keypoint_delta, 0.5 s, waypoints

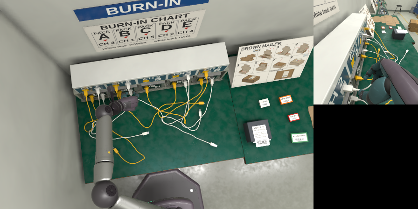R -127 1355 316, -7 83 56, 100 8 0, 14, tips 14 26 124, 15 68 125, 7 43 70, -10 41 61, -21 39 56. Base. Camera 1581, 0 98 19, 100 0 0

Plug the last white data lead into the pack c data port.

R640523468497540390484537411t500500500i500499500m500499504r500500504l501500504 B500500500
